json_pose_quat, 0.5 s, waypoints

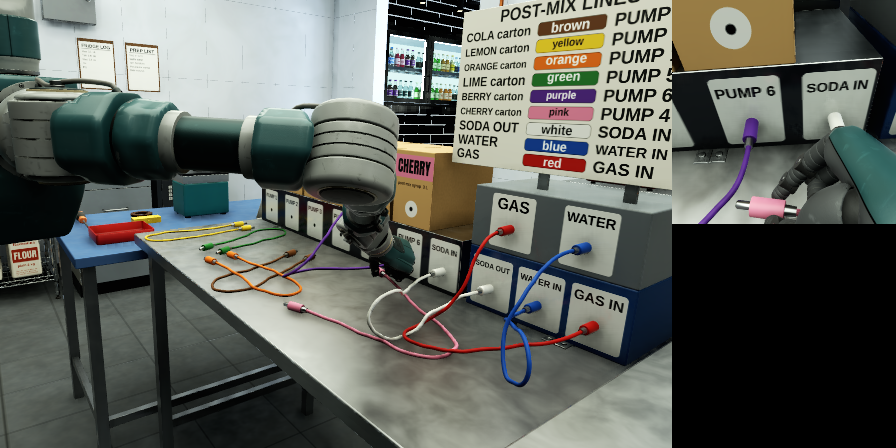R 642 -189 870, 28 58 -77, 89 -45 -1, 3, tips 14 34 125, 17 60 126, 6 45 63, -10 41 56, -21 40 51. Base. Camera -117 -799 1195, 69 68 -23, 71 -71 3
{"arm": {"position": [0.642, -0.189, 0.870], "rotation": [0.183, -0.800, -0.493, -0.287], "gripper": 0.003, "thumb": [0.014, 0.034, 0.125], "index": [0.017, 0.060, 0.126], "middle": [0.006, 0.045, 0.063], "ring": [-0.010, 0.041, 0.056], "little": [-0.021, 0.040, 0.051]}, "base": [0.000, 0.000, 0.000]}

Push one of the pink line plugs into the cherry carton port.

{"arm": {"position": [0.645, -0.186, 0.905], "rotation": [0.163, -0.830, -0.444, -0.296], "gripper": 0.000, "thumb": [0.016, 0.048, 0.120], "index": [0.018, 0.045, 0.121], "middle": [0.006, 0.045, 0.062], "ring": [-0.010, 0.043, 0.056], "little": [-0.021, 0.040, 0.052]}}
